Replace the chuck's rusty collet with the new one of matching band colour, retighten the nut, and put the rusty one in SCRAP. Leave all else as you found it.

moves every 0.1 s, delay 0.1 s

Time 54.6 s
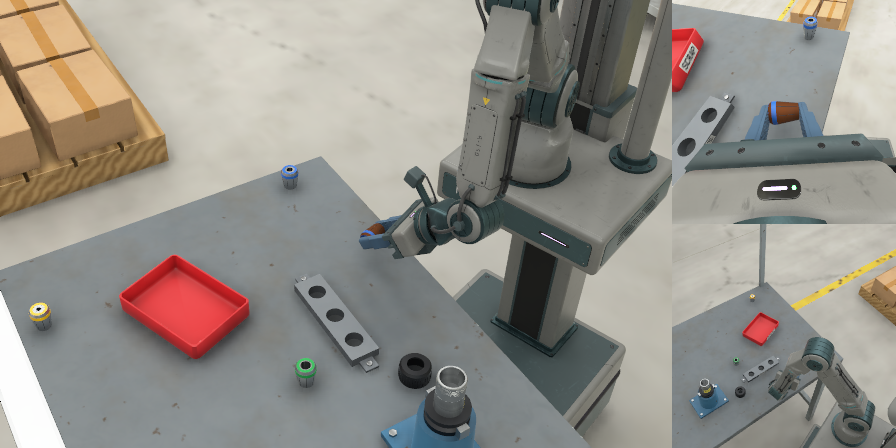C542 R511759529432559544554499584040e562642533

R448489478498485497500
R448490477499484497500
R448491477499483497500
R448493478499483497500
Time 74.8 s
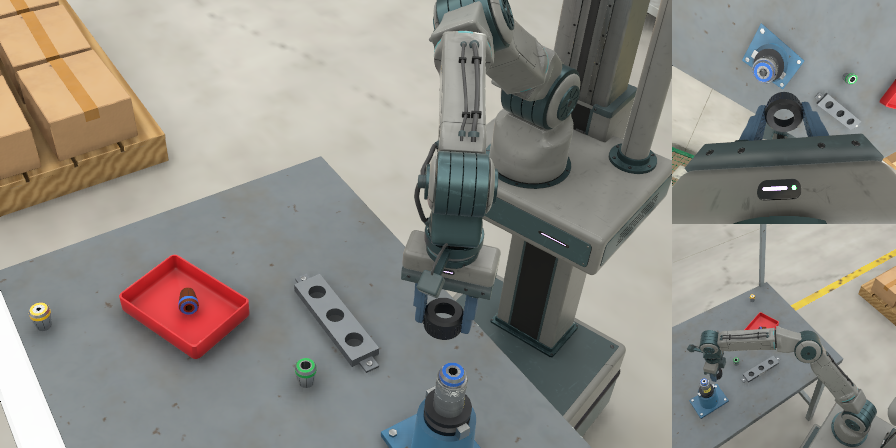C542 R535714438500600500404500528050e547654527

R505510471500496500500
R503511484499498500500
R501506495499499500500
hold
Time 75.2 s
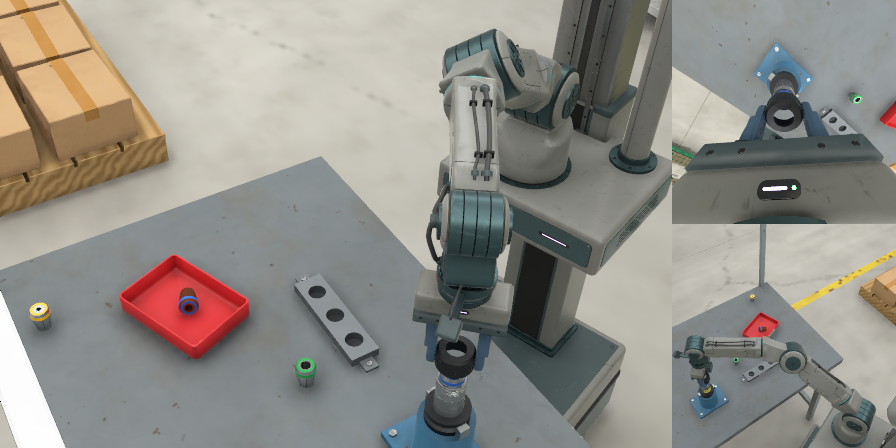C542 R537717427501600500403500523050e550665514

hold
hold
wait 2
R500506500
R499512500500500501500
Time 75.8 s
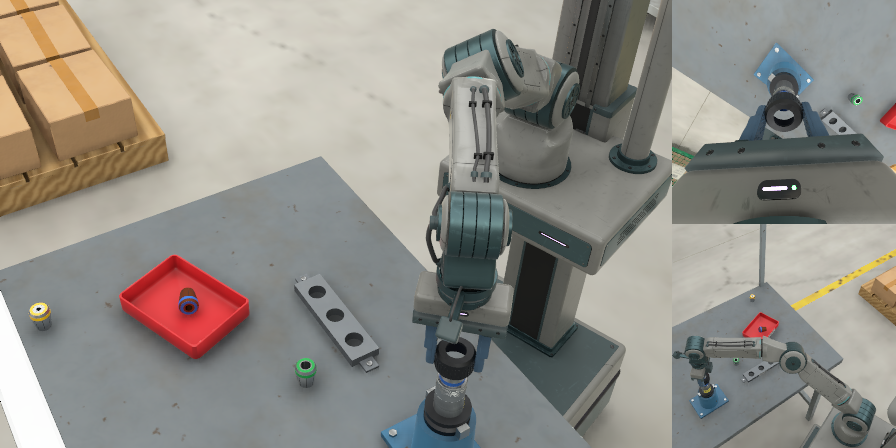C542 R537718427500600500403500523050e550666514

R499517500
R500516501
R500513501
R500510500
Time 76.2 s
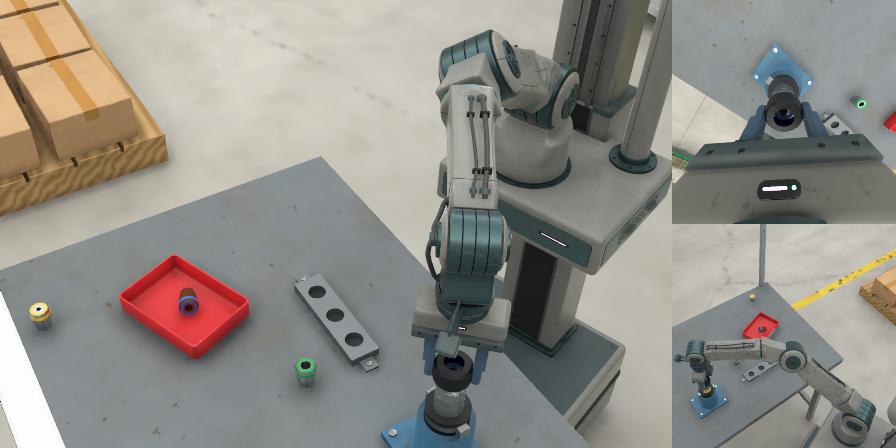C542 R537724427500600500403500523050e549666514

R500506500
hold
R500503501500500500500
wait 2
R500503500500508500500
R500503500500518500500
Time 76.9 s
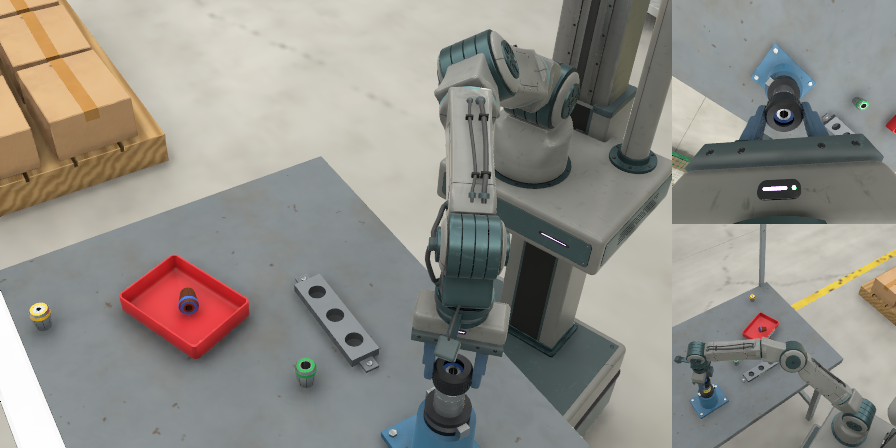C542 R537726427500600500403500523050e548666514

R500502500500535500500
R499502500500549500500
R499502500500557500500
R499502500500558500500
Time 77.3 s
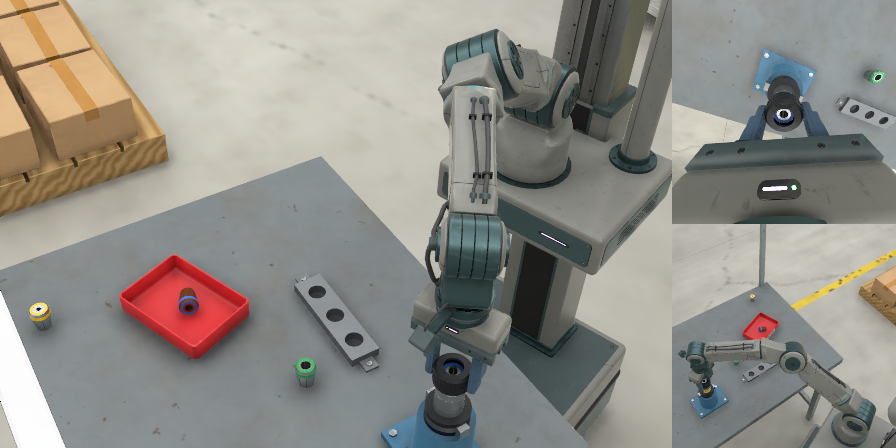C542 R537726427500600500421500562050e550665514

R499502500500559500500
R499502500500559500500
R499502500499559500500
R499502500499559501500
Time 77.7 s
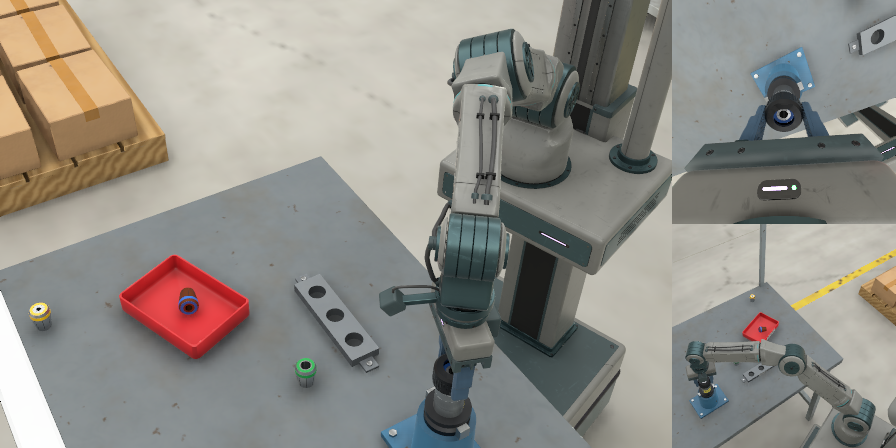C542 R537726427500600500491500600050e553664513

R499502500500559501500
R499502501500559500500
R499502501500559501500
R499502501500559501500
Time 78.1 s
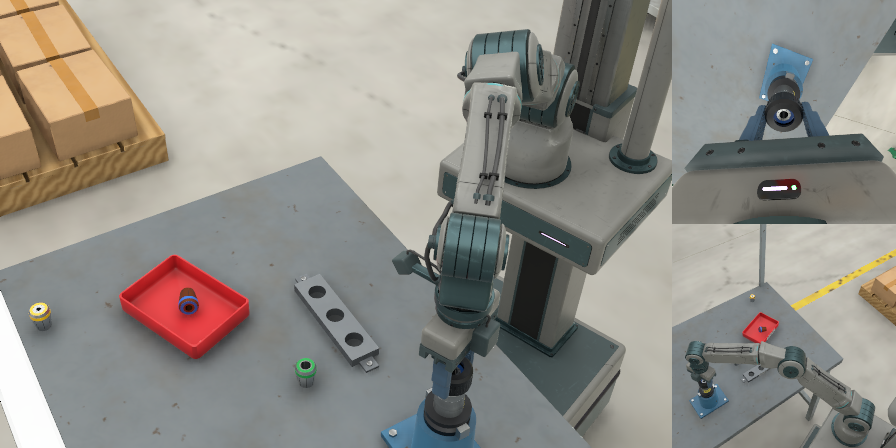C542 R537726427500600500566500575050e557663512

R499502501500559501500
R499501501500559501500
R499501501500559501500
R499501501500559501500
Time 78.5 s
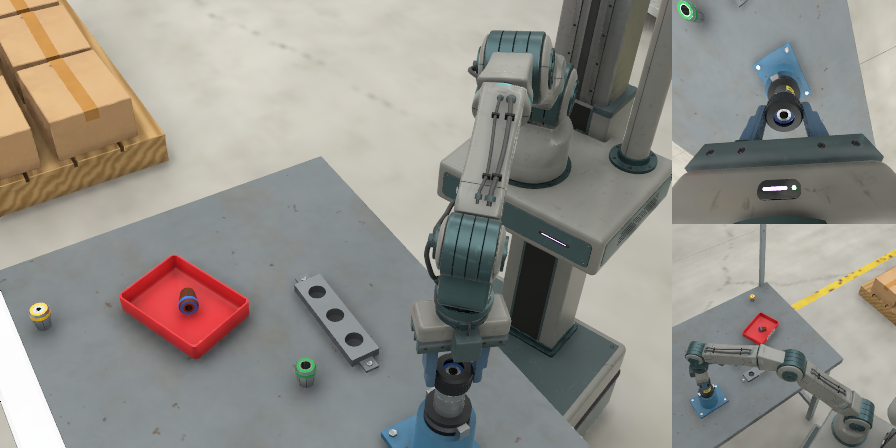C542 R537726426500600500600500503050e561662511

R499501501500558501500
R499501501500558501500
R499501501500559501500
R499501501500559501500
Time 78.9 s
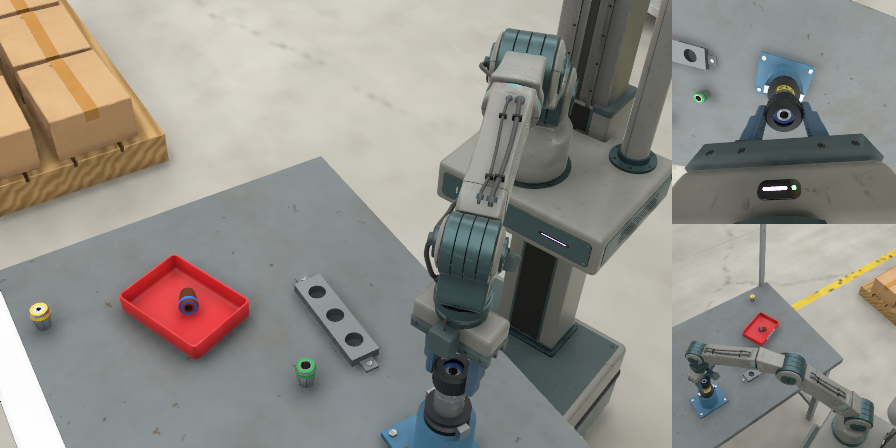C542 R537726426500600500571500429050e564662510

R499501501500558501500
R499501501500558501500
R499501501500558500500
R499501501500558500500
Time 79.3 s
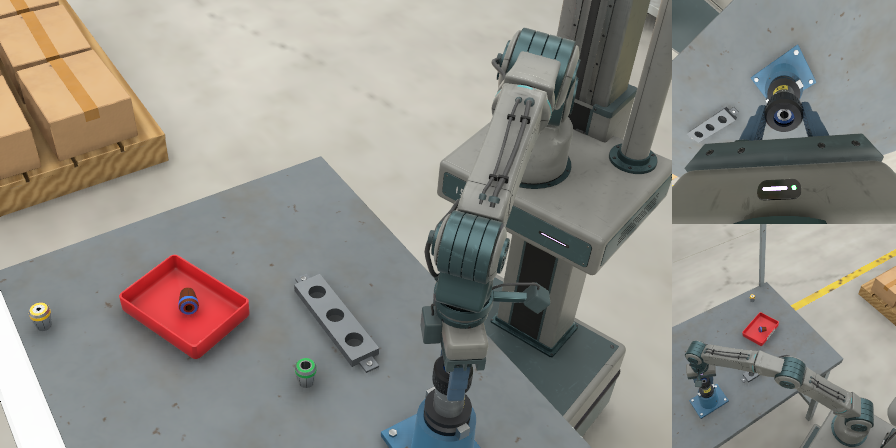C542 R537726427500600500497500400050e568662509

R499501501500558500500
R500500500500558500500
R499500500500559500500
R499500500500559500500
